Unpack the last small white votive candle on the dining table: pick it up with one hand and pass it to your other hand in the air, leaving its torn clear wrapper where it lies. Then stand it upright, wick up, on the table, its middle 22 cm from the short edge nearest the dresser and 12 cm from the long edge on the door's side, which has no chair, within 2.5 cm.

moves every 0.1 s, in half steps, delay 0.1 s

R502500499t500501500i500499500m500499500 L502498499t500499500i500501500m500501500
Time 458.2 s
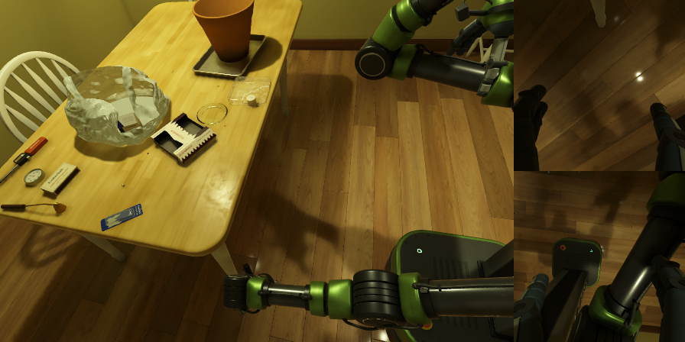C551 R600609391489599500504500600126t500425646i512574647m488574647e566623435 L466756315488599504586509549126t500575645i512426647m488426647e540674290

R494502500496500499500t500509500i500491500m500491500 L497496503503500503500t500491500i500509500m500509500
R484506501487502500500t500512500i500488500m500488500 L488492510507500510500t500488500i500512500m500512500
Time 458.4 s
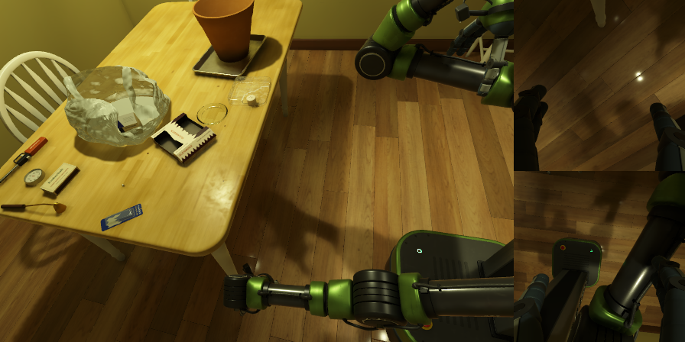C551 R600609391489599500504500600126t500426646i512573647m488573647e566623435 L466756315488599504586509549126t500574646i512427647m488427647e540674290

R464510504475504501500t500511499i500489499m500489499 L481486520514498519500t500489500i500511500m500511500
R446514507466508504500t500510499i500490499m500490499 L474480531520498527500t500489500i500511500m500511500
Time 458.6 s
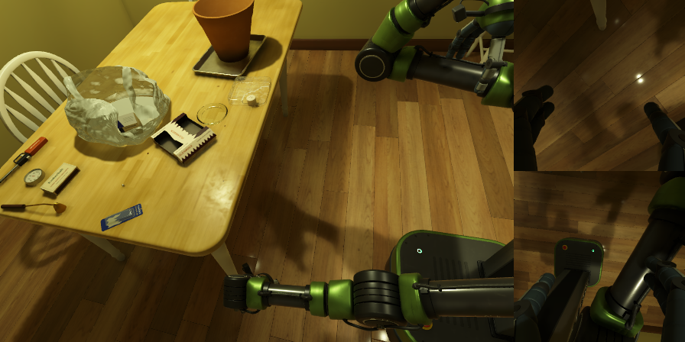C551 R598609391489599497504503600111t500435646i512563647m488563647e566625435 L465756316485599506586510550111t500565646i512436647m488436647e540675290

R427516515459512508500t500511500i500489500m500489500 L477470542528498531500t500489500i500511500m500511500
R415516523455516511500t500512500i500488500m500488500 L481460549532498532500t500489500i500511500m500511500
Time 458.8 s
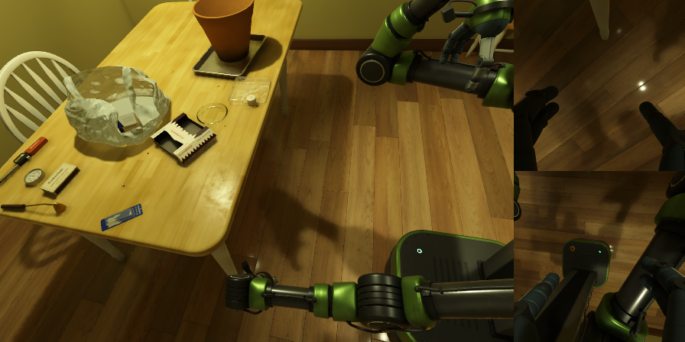C551 R594610391489599488506513599099t500441645i512557646m488557646e569631438 L463755319478597511585514551099t500559646i512443647m488443647e542679289

R405518532456520515500t500512500i500488500m500488500 L495450554536500531500t500489500i500511500m500511500
R397518540459524518500t500512500i500488500m500488500 L506440557538502529500t500489500i500511500m500511500
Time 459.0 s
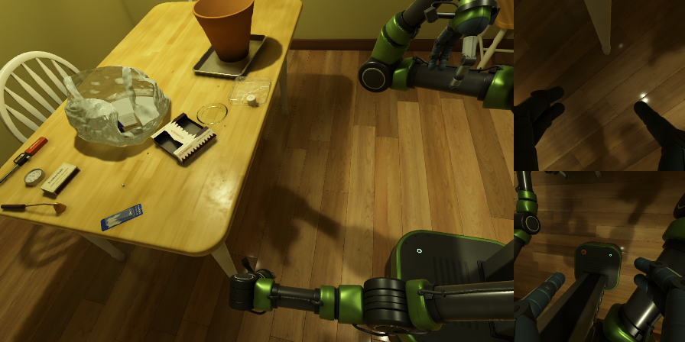C551 R587612392485596477510525596084t500449645i512550647m488550647e573640441 L461751323470593519583516553085t500552646i512449647m488449647e547684289

R392520550464528521500t500512500i500488500m500488500 L519430557539504526500t500489500i500511500m500511500
R386522558469530522500t500512500i500488500m500488500 L530422560540506524500t500489500i500511500m500511500
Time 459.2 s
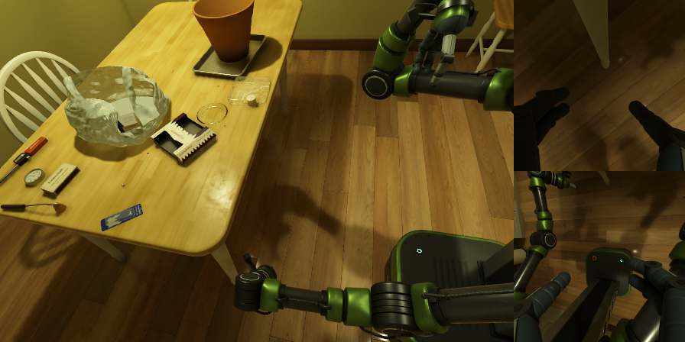C551 R579613395480592467514536592069t500456645i512543647m488543647e577649443 L461747327463589528582518554072t500545646i512456647m488456647e551689288

R384526567475534522500t500503500i500497500m500497500 L540412559542510523500t500499500i500501500m500501500
R386530573481534520500t500512498i500491499m500491499 L548406559542512521500t500492499i500506499m500506499
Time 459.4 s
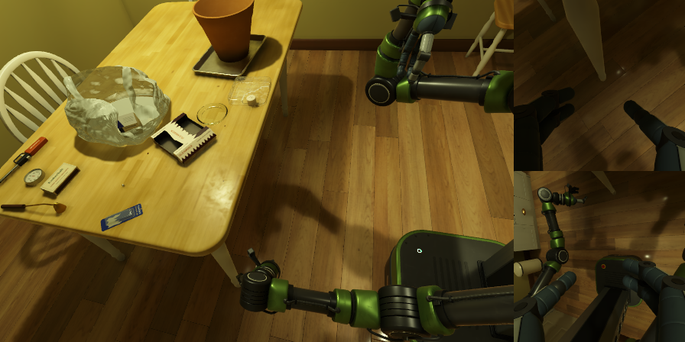C551 R572614399474589463518543589058t500462646i512537647m488537647e581657444 L462742331459584535582517555062t500540646i512461647m488461647e556694287

R387534577488536516500t500502500i500499500m500499500 L556400557541516519500t500495500i500505500m500505500
R389538578494534514500t500511498i500491499m500491499 L559396554539518518500t500495500i500505500m500505500
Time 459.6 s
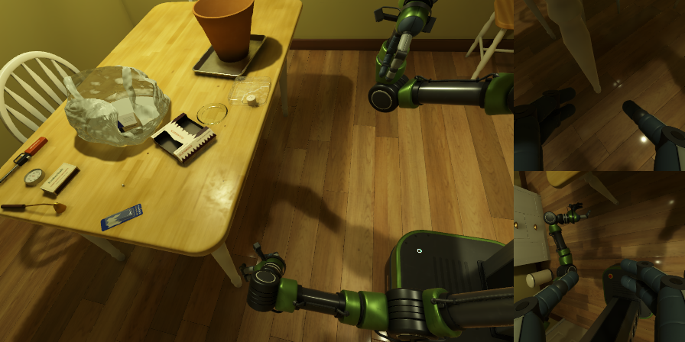C551 R561617405464584460525550583048t500467645i512533646m488533646e584663444 L466733337455575547583516554056t500537646i512464647m488464647e561698286

R392542579497534511500t500500501i500499500m500499500 L563394550537520518500t500492498i500506499m500506499
R394544579500534508500t500498501 L562392547534520517500t500483496i500513498m500513498
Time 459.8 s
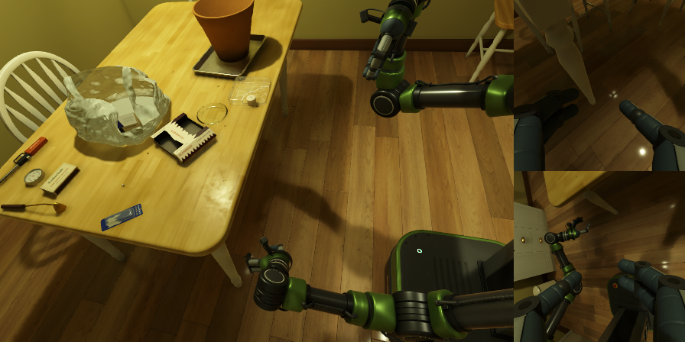C551 R552620412458582461530553579042t500471644i512530646m488530646e586668442 L471725342453568557584515552050t500534646i512467647m488467647e565701286

R394546579504532505500t500496501 L561390545532520518500t500501500i500500501m500500501
R395550576509532502500 L558388541530522518500i500496501m500496501
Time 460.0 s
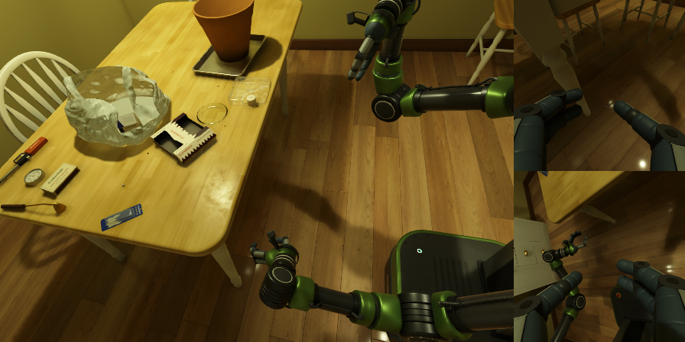C551 R543623418453581465536554576045t500469645i512531646m488531646e587671441 L476717345454560565586514548033t500524643i512473646m488473646e568703286

R395552575512530499500 L551384539528522519500
R394556573513528496500 L544382537526522517500
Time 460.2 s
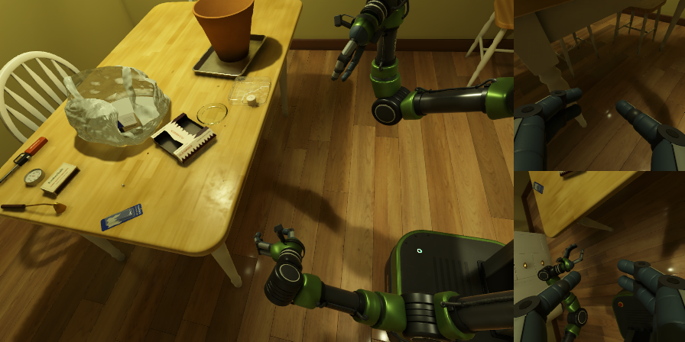C551 R535627424450581470542553574046t500468645i512531646m488531646e587673439 L480708349455553572588515545045t500531645i512469647m488469647e570704286

R393556569517526495500 L530378537522522519500i500499500m500499500
R392558567519526492500 L513374538520520519500
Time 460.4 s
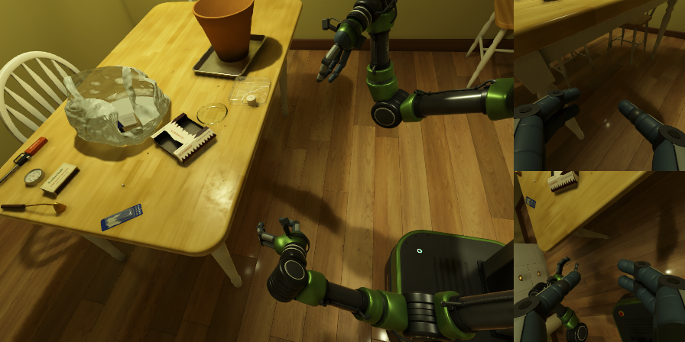C551 R527632430449583477548550572046t500467645i512531646m488531646e587675437 L483699352456546578590516541048t500533645i512468647m488468647e570704286

R389558564521524492500 L492374538516516520500
R389558562522522489500 L471376536512512521500
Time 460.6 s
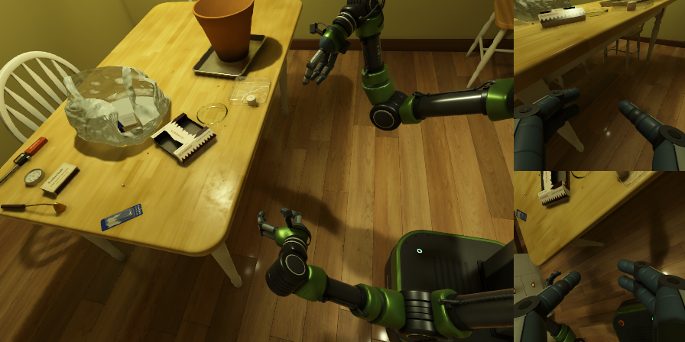C551 R518637436450585484554545571046t500467645i512531646m488531646e585675435 L484689355459539582591519537048t500533645i512468647m488468647e568703287

R386556558524520489500 L454382534508508521500
R385554556526520490500 L439386532503504518500
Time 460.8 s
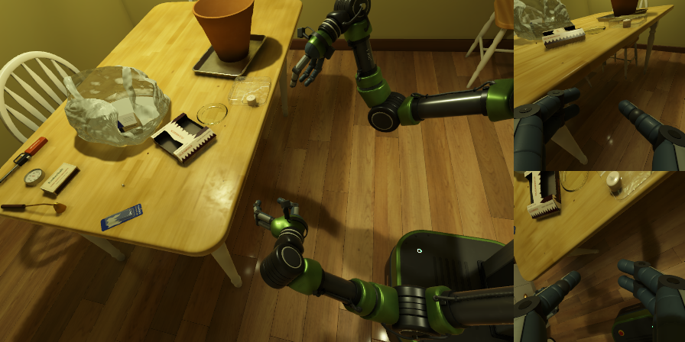C551 R512640440451587489558541570046t500467645i512531646m488531646e583674432 L483682357459536584591522535048t500533645i512468647m488468647e563700288

R383552557528520490500 L429390529501498516500
R384552559531518491500 L422392527498494515500
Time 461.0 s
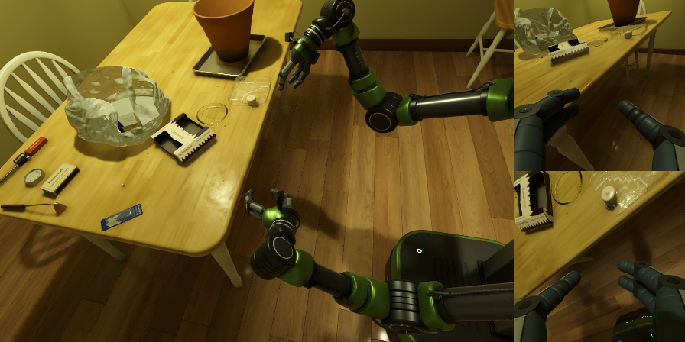C551 R501646446454589499564533569046t500467645i512531646m488531646e580673430 L477671361459532585590527534048t500533645i512468647m488468647e558695290

R385550563531518493500 L419394524498492515500
R388550566534516494500 L417396522496490516500
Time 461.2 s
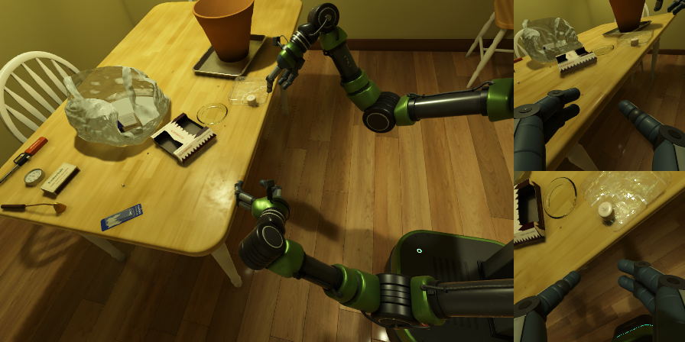C551 R492651451457590508569526568046t500467645i512531646m488531646e577670428 L471663363456531585588531535048t500533645i512468647m488468647e552689292

R402542564532516497500 L424406518496490514500
R423534556529512500500 L436420515495492512500
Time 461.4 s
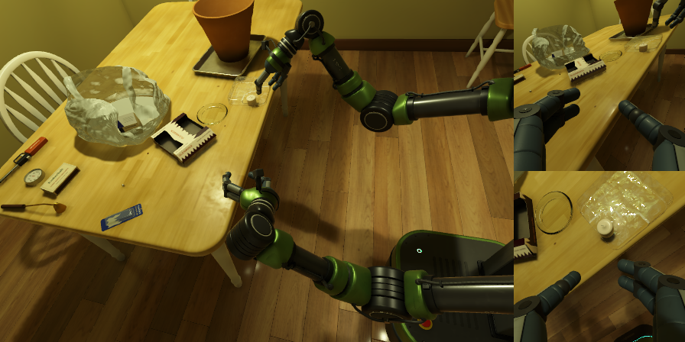C551 R483655457460590517572519567046t500467645i512531646m488531646e574667427 L464655365453530583586535537048t500533645i512468647m488468647e546682294

R447520540521510500500 L457444508496494507500
hold
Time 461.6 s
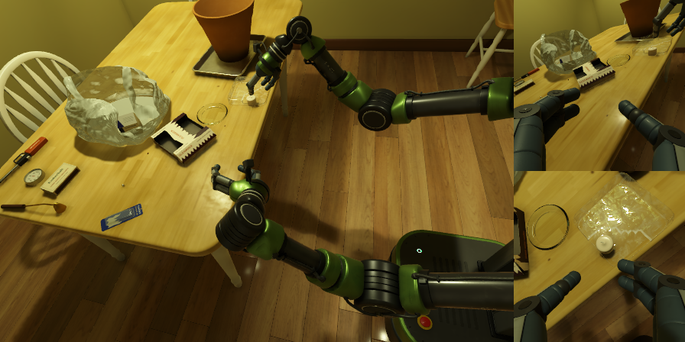C551 R477658462461589525574514566046t500467645i512531646m488531646e572665426 L459649366450529582585538538048t500533645i512468647m488468647e542676296

R486498508 L492484500
hold
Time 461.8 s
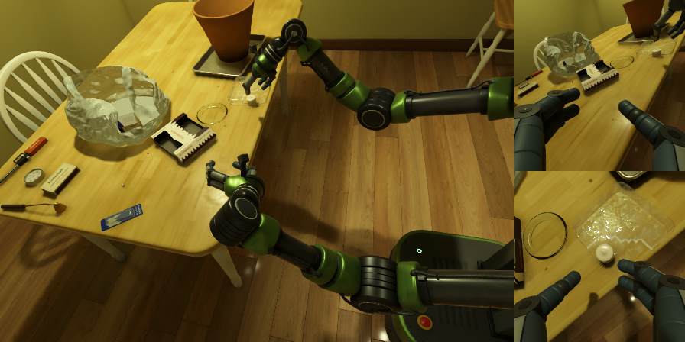C551 R475659464462588529575512565046t500467645i512531646m488531646e571663425 L457647366449529581584539538048t500533645i512468647m488468647e540672297

R499498498501500502500
hold
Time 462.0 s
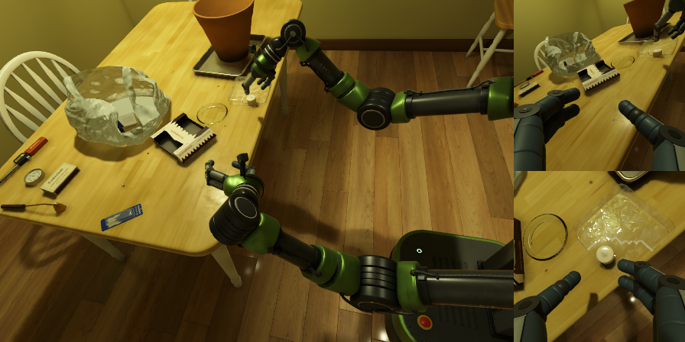C551 R475659464462588529576512564046t500467645i512531646m488531646e570663425 L457646366449529581584539538048t500533645i512468647m488468647e539672297

hold
hold
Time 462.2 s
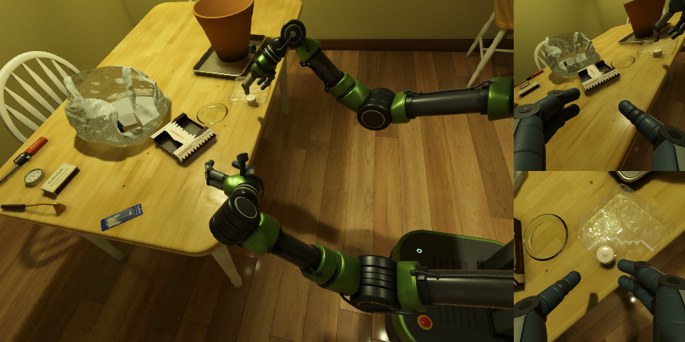C551 R475659464461587529575512565046t500467645i512531646m488531646e571663425 L457646366449529581584539538048t500533645i512468647m488468647e539672297

R501496498
R501494498 L503498497
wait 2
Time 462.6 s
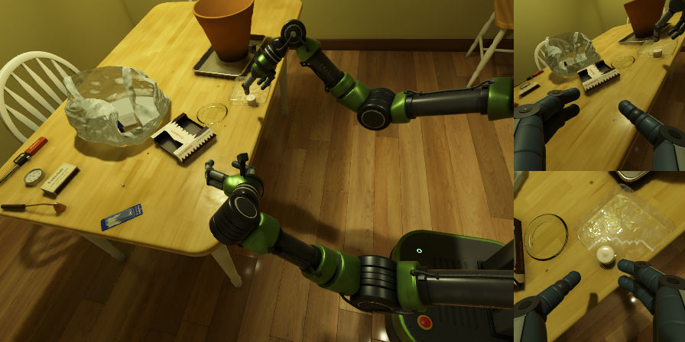C551 R475659464461587529575512565046t500467645i512531646m488531646e571663425 L457646366449529581584539539048t500533645i512468647m488468647e539672297

R503496497
hold
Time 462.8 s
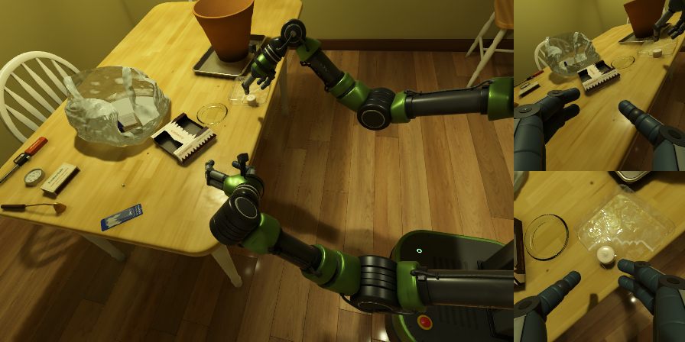C551 R475659464461587529575512565046t500467645i512531646m488531646e570663425 L457646366449529581584539539048t500533645i512468647m488468647e539672297

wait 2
R496524514
R492548529
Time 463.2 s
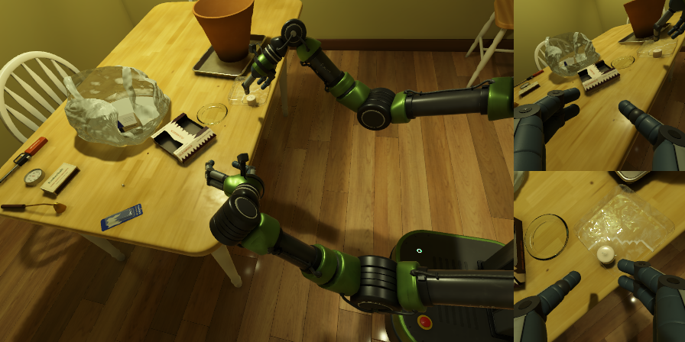C551 R475659464461587529575512565046t500467645i512531646m488531646e571663425 L457646366449529581584539539048t500533645i512468647m488468647e539672297

R488564537
R485562534
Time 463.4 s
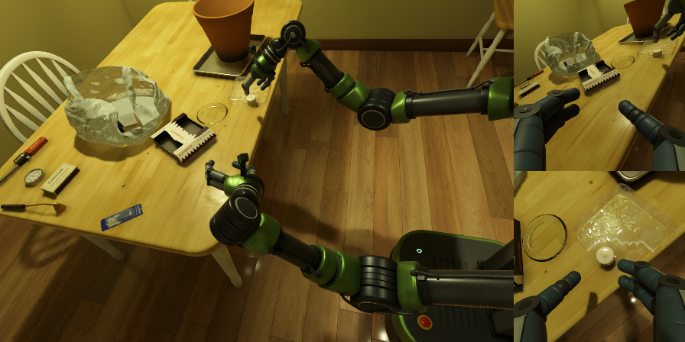C551 R474661465461587529575512565046t500467645i512531646m488531646e571664426 L457646366449529581584539539048t500533645i512468647m488468647e539672297

R481560528501500502500
R478558523
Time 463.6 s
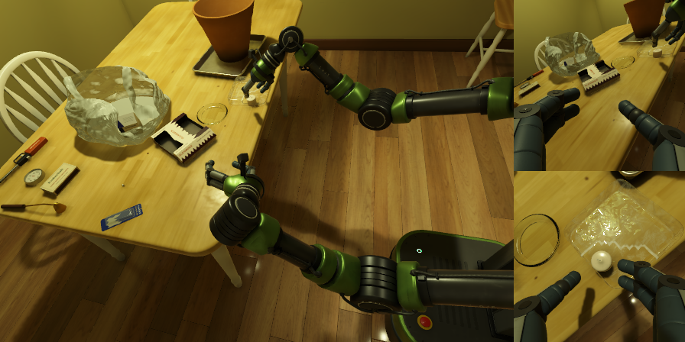C551 R473667469461588529575512565046t500467645i512531646m488531646e572664426 L457646366449529581584539538048t500533645i512468647m488468647e539672297

R480550516t500504499i500498500m500498500
R484536511t500501500i500499500m500499500
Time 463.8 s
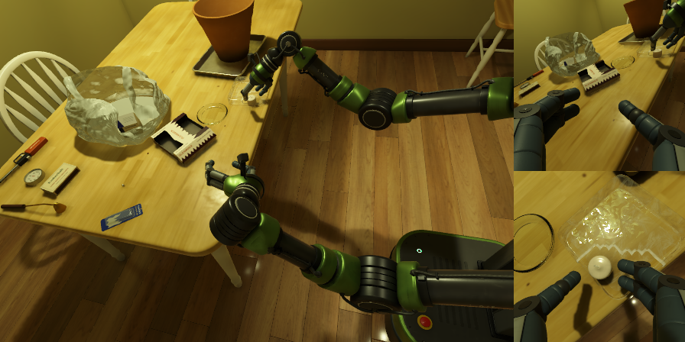C551 R471671471461587529575512565046t500467645i512531646m488531646e572665427 L457646366449529581584539539048t500533645i512468647m488468647e539672297

R491520505t500505499i500497500m500497500
Rt500499500i500500501m500500501
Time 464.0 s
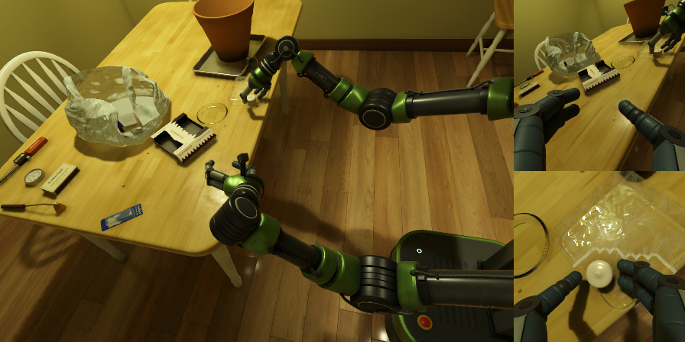C551 R469675472461587529575512565044t500469645i512530646m488530646e572665427 L457646366449529581584539539048t500533645i512468647m488468647e539672297

hold
Rt500503500i500497500m500497500
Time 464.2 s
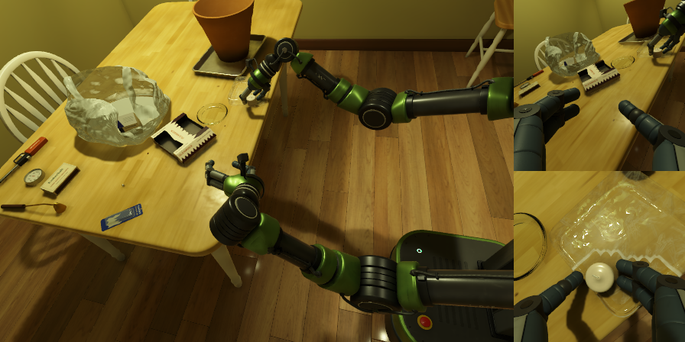C551 R469676472461587529575512565041t500471645i512529646m488529646e572665427 L457646366449529581584539538048t500533645i512468647m488468647e539672297

Rt500511501i500488500m500488500
Rt500508501i500492500m500492500
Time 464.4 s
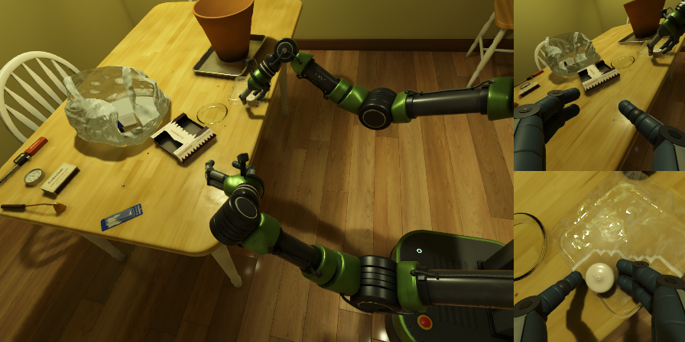C551 R469676472461587529575512565042t500470645i512529647m488529647e572665427 L457646366449529581584539538048t500533645i512468647m488468647e539672297

Rt500504499i500495499m500495499
Rt500511496i500491497m500489497
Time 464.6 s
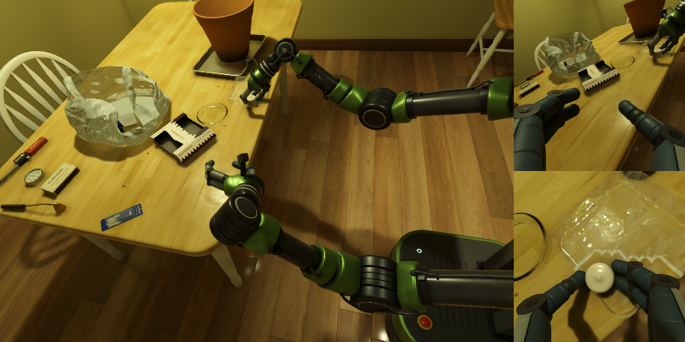C551 R469676472461587529575512565032t500475646i512524647m488525647e572665427 L457646366449529581584539538048t500533645i512468647m488468647e539672297

Rt500515495i500489497m500486496
hold
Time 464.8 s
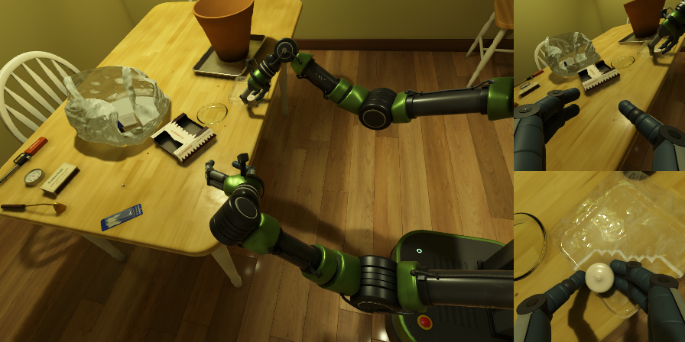C551 R469676472461587529575512565030t500476645i512521646m488524647e572665427 L457646366449529581584539538048t500533645i512468647m488468647e539672297

Rt500510497i500493498m500490497
hold
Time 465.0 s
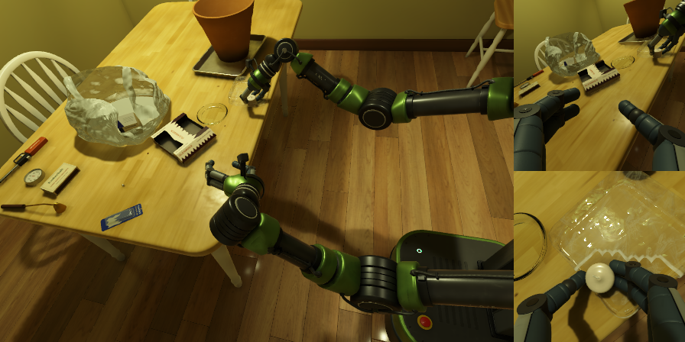C551 R469676472461587529575512565028t500477645i512521646m488524647e572665427 L457646366449529581584539538048t500533645i512468647m488468647e539672297

hold
R502484499 L504498505
R504468499500498500500 L503500512
R503444497500496500500 L504502522500502500500
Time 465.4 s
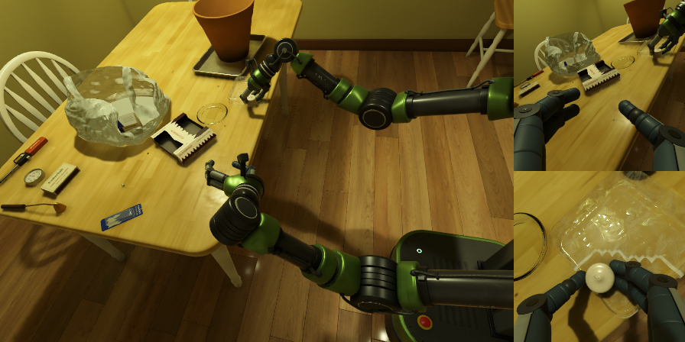C551 R469676472461587529575512565029t500477645i512521646m488524647e572665427 L457646366449529581584539539048t500533645i512468647m488468647e539672297

R502430493502490501500 L505502526
R500426485505480503500 L506504529498504501500
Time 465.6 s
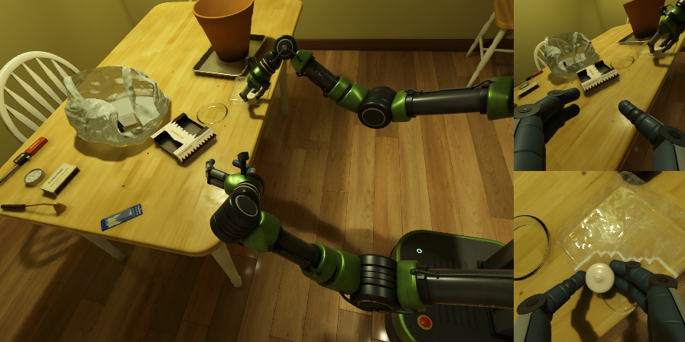C551 R469673472461587529575512565029t500477645i512521646m488524647e572663427 L457646368449529581584539538048t500533645i512468647m488468647e540672297

R497430476508468506500 L506504529
R494440464509460508500 L505504530498504501500
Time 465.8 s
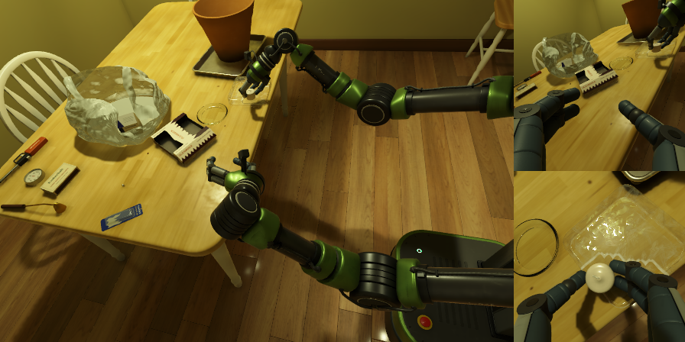C551 R469667472459587528572512568029t500477645i512521646m488524647e571660428 L457647370450530581584539538048t500533645i512468647m488468647e540671299

R488448453509456510500 L505506530500504500500
R485456440509456510500 L503506530501504502500
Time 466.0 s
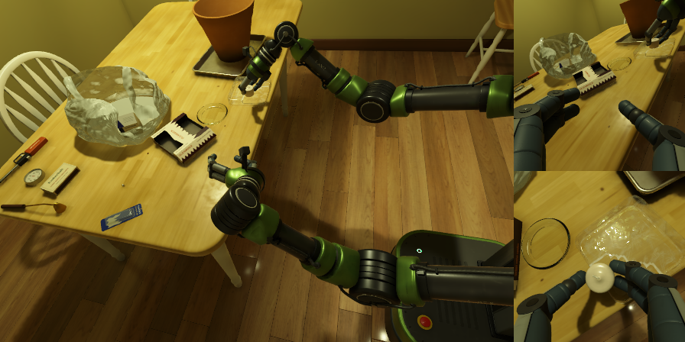C551 R468663469455585526565512575029t500477645i512521646m488524647e570658429 L458647373451530582584539536048t500533645i512468647m488468647e540671300

R483462426511454509500 L503506530499504502500
R478470411510454507500 L503506530498504501500
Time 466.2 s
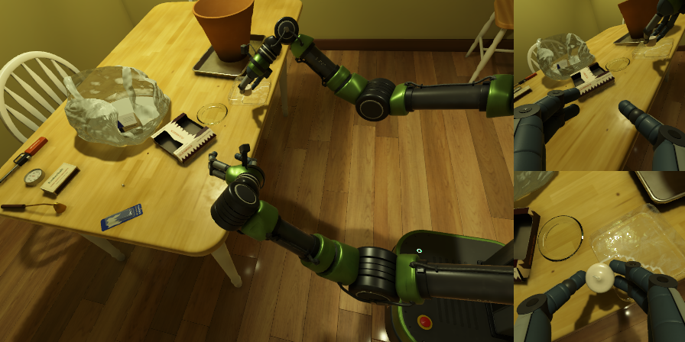C551 R467660467451584523558511581029t500477645i512521646m488524647e569657429 L458647375451530582585539536048t500533645i512468647m488468647e540670301

R475476399510454507500 L503504530498506501500
R471482388509454508500 L503504530
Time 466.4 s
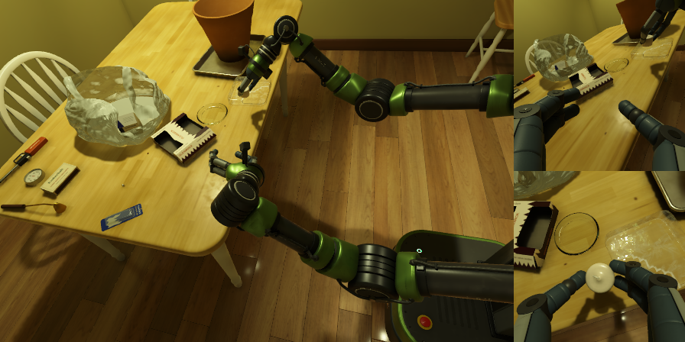C551 R465657459445582519545510589029t500477645i512521646m488524647e568656427 L458648378452530583585540534048t500533645i512468647m488468647e540669302

R469488378509454510500 L500506529498506501500
R467492372509456510500 L498506530
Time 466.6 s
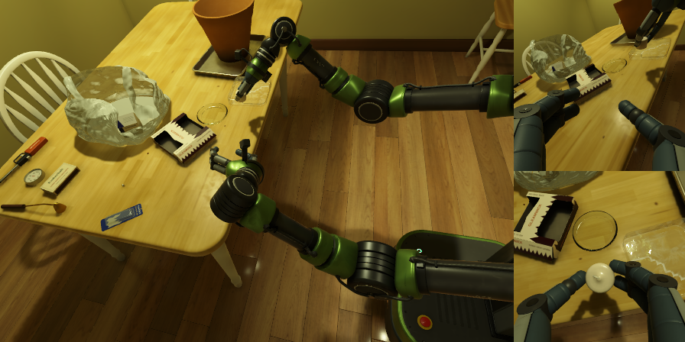C551 R463655451442580514533508594029t500477645i512521646m488524647e567656425 L458649380454530583585540533048t500533645i512468647m488468647e539668304

R466498368509456508500 L498506530498506501500
R466500368509456508500 L496506530
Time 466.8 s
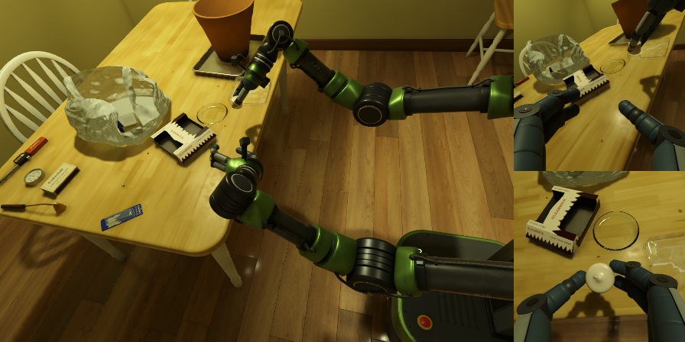C551 R460654441438578509522506597029t500477645i512521646m488524647e565656422 L458649383455531584586540531048t500533645i512468647m488468647e539667305

R464502369510456507500 L496506530498506501500
R464504371511456509500 L494508529
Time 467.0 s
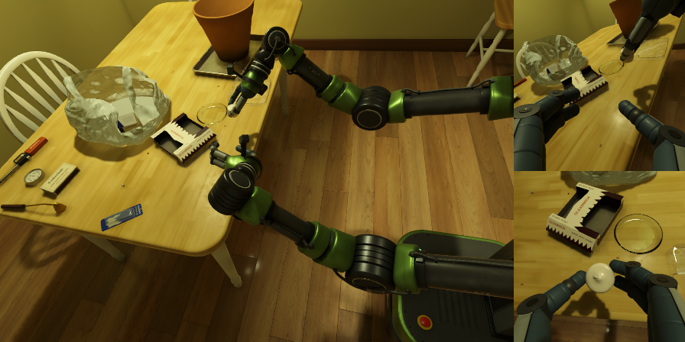C551 R457655431436577503510504599029t500477645i512521646m488524647e563656418 L457650385456531584586541530048t500533645i512468647m488468647e539665306

R467504378509456508500 L494508529498506501500
R475504399509462508500 L495506524
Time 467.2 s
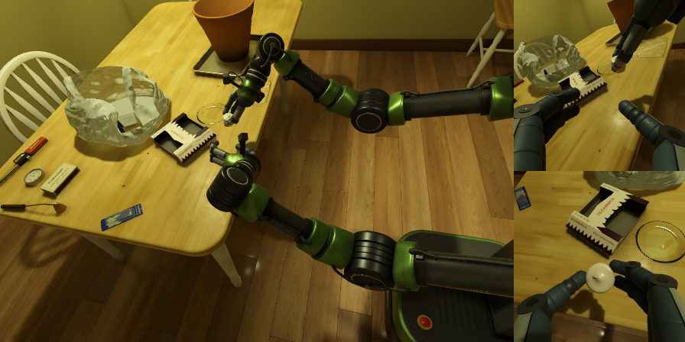C551 R454655421434575498498501600029t500477645i512521646m488524647e562655414 L457651388457532585587541529048t500533645i512468647m488468647e538664307

R482502424506470507500 L495504518498504501500
R490500453504480505500 L497502511
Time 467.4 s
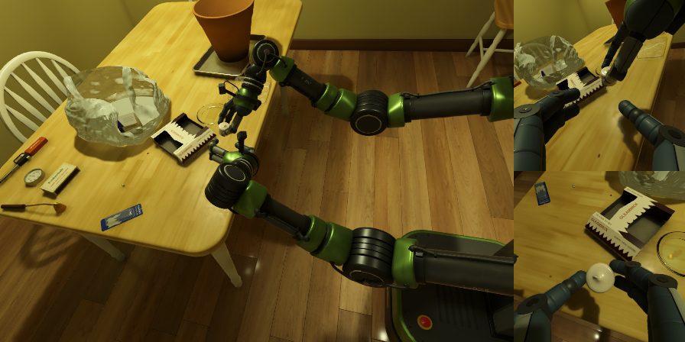C551 R451655412433574492487499599029t500477645i512521646m488524647e560653411 L456652390458532585587541527048t500533645i512468647m488468647e538662308

hold
hold
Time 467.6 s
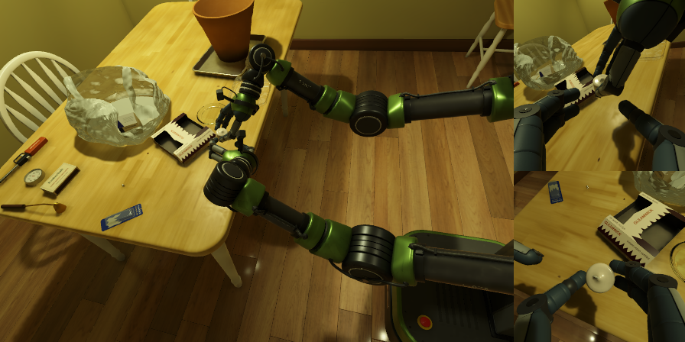C551 R450656407433573489480497598029t500477645i512521646m488524647e559652409 L456652391459532585587541526048t500533645i512468647m488468647e537660309

R501498496500498500500
hold
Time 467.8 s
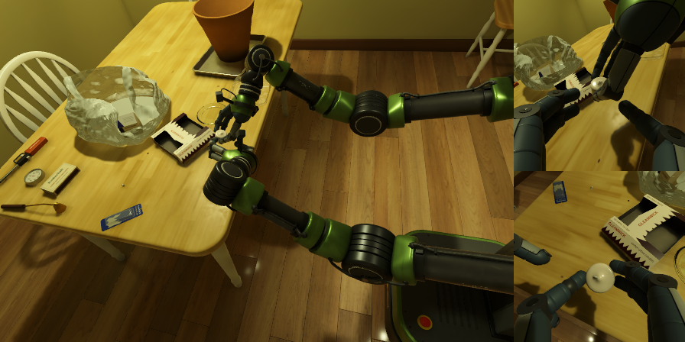C551 R450656406433573488479497598029t500477645i512521646m488524647e559652409 L456652391459532585587541526048t500533645i512468647m488468647e537660309

hold
hold
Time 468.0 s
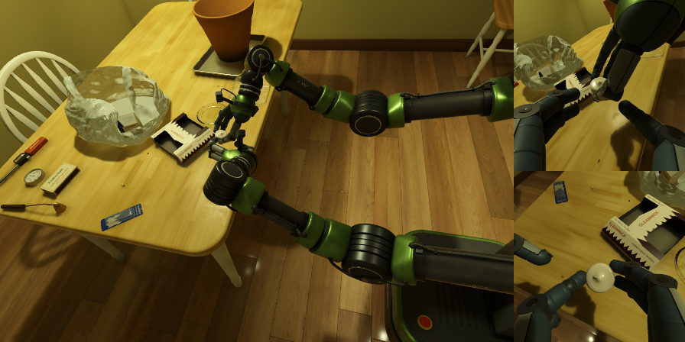C551 R450656406433573487478497598029t500477645i512521646m488524647e559651409 L456652391459532585587541526048t500533645i512468647m488468647e537660309

L492506521
L482514545
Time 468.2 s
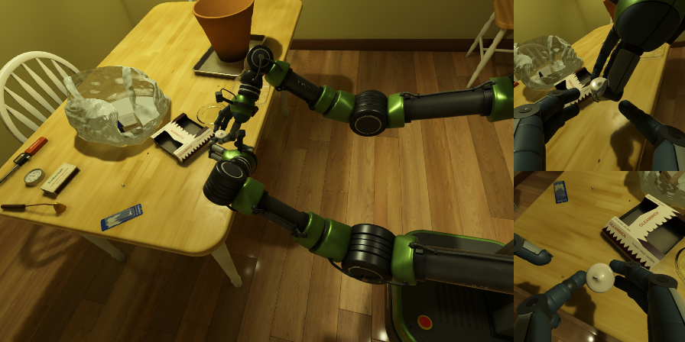C551 R450656406433573487478497598029t500477645i512521646m488524647e559651409 L456652391459532585587541526048t500533645i512468647m488468647e537660309

L473520564
L472522567501500502500i500501500m500501500
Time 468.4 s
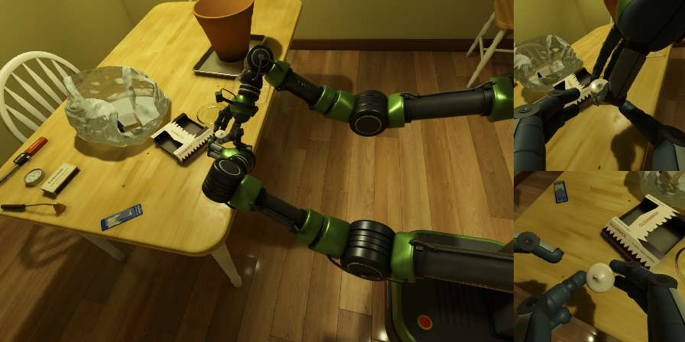C551 R450656406433573487478497598029t500477645i512521646m488524647e559651409 L454653394459532585587541526048t500533645i512468647m488468647e537658310

L478518554t500496499i500503499m500503499
L486512537t500500501i500501500m500501500
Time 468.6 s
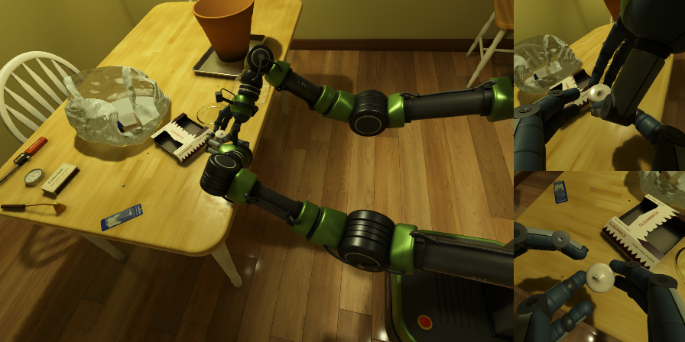C551 R450656406433573487478497598029t500477645i512521646m488524647e559651409 L452655399459532586587541526048t500533645i512468647m488468647e536652313

L494506521t500496500i500503500m500503500
Lt500501500i500500501m500500501
